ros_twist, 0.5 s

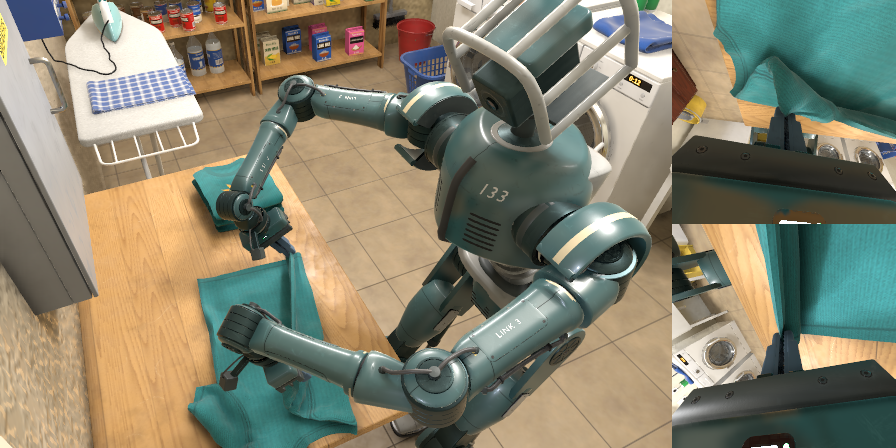R 362 -297 48, -52 1 -85, 85 -10 -52, 4. L 464 47 88, -44 1 -90, -9 -100 3, 3. Base. Camera 622 536 928, -31 -67 -68, -91 42 0

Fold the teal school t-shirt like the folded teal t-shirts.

right_twist: {linear: {x: -0.036, y: 0.002, z: 0.012}, angular: {x: 0.00, y: -0.13, z: 0.00}}
right_gripper: {position: 0.005}
left_twist: {linear: {x: -0.101, y: 0.007, z: 0.036}, angular: {x: -0.02, y: 0.00, z: 0.00}}
left_gripper: {position: 0.005}
cmd_vel: {linear: {x: 0.000, y: 0.000}, angular: {z: 0.000}}
